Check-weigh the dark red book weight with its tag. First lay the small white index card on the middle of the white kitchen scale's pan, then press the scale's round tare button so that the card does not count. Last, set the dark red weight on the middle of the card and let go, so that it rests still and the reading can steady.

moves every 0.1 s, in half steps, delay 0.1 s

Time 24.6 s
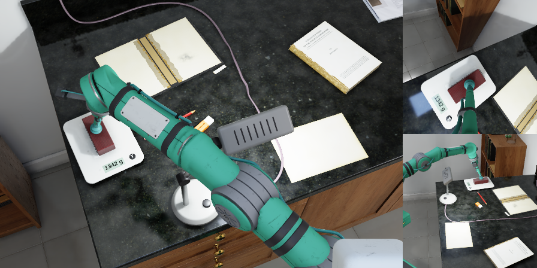C560 R427776414472593525494472596040e522703331

R521444482503500504500
R524452479503500504500
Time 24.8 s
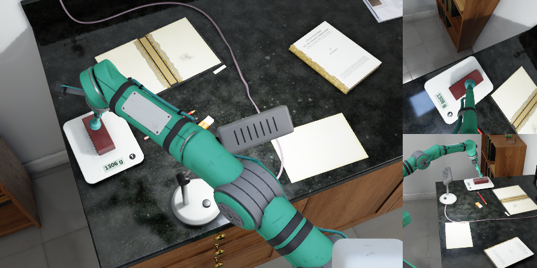C560 R429769413471592526495472596040e525695329

R528454476503500504500
R530452476503500504500
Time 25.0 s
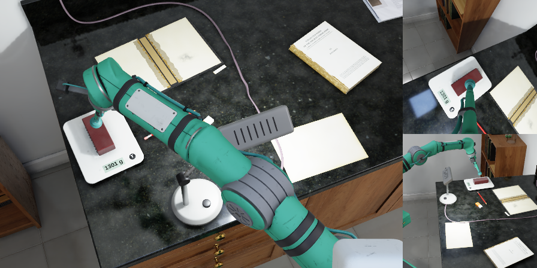C560 R431765411469591527495470595040e529687326

R533444471505500505500
R529450474
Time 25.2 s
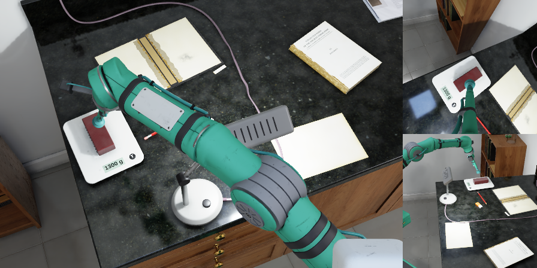C560 R434759408467590528496469595040e533679322

R523464481500500502500
R513484491500500500500
